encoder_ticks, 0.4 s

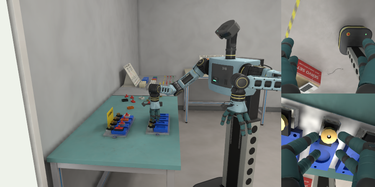R joints 41 25 -39 87 43 -106 137, 515 -186 59, 0 -1 -100, -23 -97 1, 32, tips 18 -23 131, 19 24 131, -19 22 131, -19 -22 131. L joints 102 92 -97 119 -88 95 -63, 373 400 199, 0 0 -100, 0 -100 0, 112, tips 19 66 131, 19 -66 131, -19 -66 131, -19 66 131. Torso joints 767. Base. Camera 1130 1126 621, -35 -90 -25, -93 37 -3
2515,2333,1609,3034,2533,843,3610,32,18,-23,131,19,24,131,-19,22,131,-19,-22,131,3209,3099,944,3404,1047,3124,1331,112,19,66,131,19,-66,131,-19,-66,131,-19,66,131,767,0,0,2048

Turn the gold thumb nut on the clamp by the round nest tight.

2578,2411,1514,3020,2638,905,2927,31,18,-23,131,19,24,131,-19,23,131,-19,-23,131,3209,3098,944,3403,1047,3124,1331,112,19,66,131,19,-66,131,-19,-66,131,-19,66,131,767,0,0,2048
